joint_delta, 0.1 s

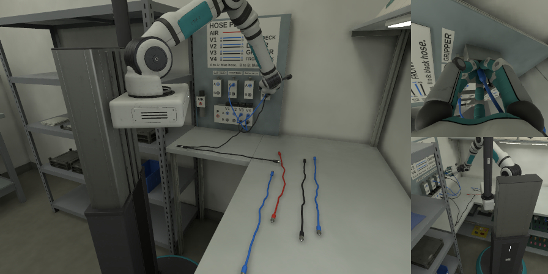R joints -34 51 93 -59 -50 -114, 591 553 315, 22 93 -29, -60 -11 -79, 13, tips 0 -14 146, 13 -4 147, 9 11 147, -8 12 147, -12 -2 146. Torso joints 895. Base. Camera 224 -713 530, 1 93 -37, 100 -2 -2

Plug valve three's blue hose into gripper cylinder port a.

R501500498498501502515t500489500i511496498m503507497r494507500l490498498 B500500500
